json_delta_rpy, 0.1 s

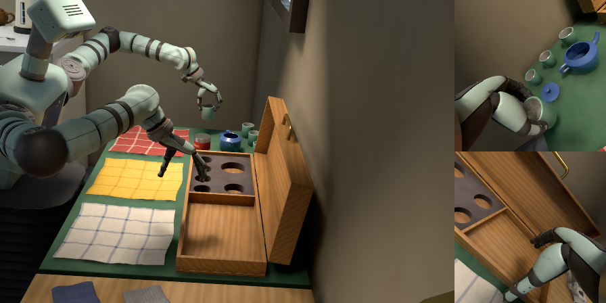R 529 -221 934, 0 0 -100, 100 0 0, 81, tips 13 -10 103, 18 89 104, 3 90 105. L 579 445 885, 0 0 -100, -99 -11 0, 40, tips 13 -13 105, 18 -64 105, 3 -65 105. Base. Camera 590 -1326 1483, 4 92 -40, 100 -1 8

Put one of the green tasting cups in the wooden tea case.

{"left": {"position": {"x": -0.2, "y": -12.7, "z": 9.8}, "rotation": {"roll": 0.0, "pitch": 0.0, "yaw": -0.5}, "grip": 0.30, "thumb": {"thumb_x": 0.0, "thumb_y": -1.0, "thumb_z": 0.0}, "index": {"index_x": -0.1, "index_y": 1.0, "index_z": 0.0}}}
